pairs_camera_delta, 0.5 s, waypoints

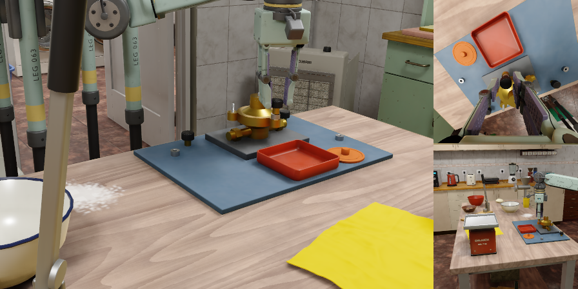R 106 -87 945, -2 93 36, -99 4 -16, 28. Camera 371, 2 -93 -36

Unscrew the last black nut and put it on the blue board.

position x=+0 y=-1 z=+0 rotation rx=+0.5 ry=-23.6 rz=-9.1 grip=-11
